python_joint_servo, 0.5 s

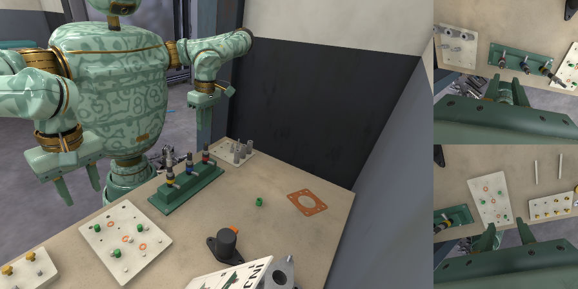R joints 115 67 -103 117 -118 108 -166, 429 -320 207, 0 0 -100, 1 -100 0, 45. L joints 116 28 -100 113 133 -98 114, 416 78 221, 0 -1 -100, 0 -100 1, 26. Torso joints 303. Base. Camera 843 -406 543, -52 68 -52, 77 63 6
right.servo_j([2.003, 1.171, -1.794, 2.039, -2.060, 1.889, -2.898])
right.gripper.move(0.045)
left.servo_j([2.018, 0.480, -1.749, 1.970, 2.325, -1.718, 1.981])
left.gripper.move(0.026)
torso.move(0.303)
base.move(0.000, 0.000, 0.000)

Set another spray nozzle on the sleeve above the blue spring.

right.servo_j([2.003, 1.170, -1.795, 2.039, -2.061, 1.889, -2.897])
left.servo_j([1.882, 0.833, -1.818, 2.126, 2.111, -1.688, 1.794])
